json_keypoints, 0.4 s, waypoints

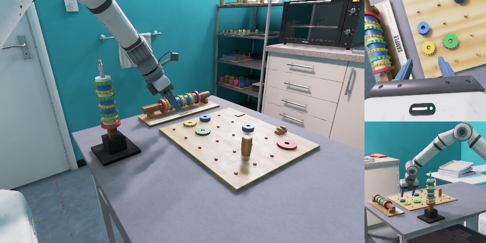R 652 335 97, 47 -12 -87, -26 -97 -1, 61. Base. Camera 227 -328 389, 51 75 -42, 81 -58 -4
{"arm": {"points": [595.5, 349.4, 202.0, 662.5, 374.8, 97.5, 641.4, 296.2, 96.5]}, "base": [0.0, 0.0, 0.000]}

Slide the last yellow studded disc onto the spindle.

{"arm": {"points": [638.9, 319.3, 164.8, 704.9, 351.3, 61.5, 693.2, 270.7, 61.2]}, "base": [0.2, 0.0, 0.000]}
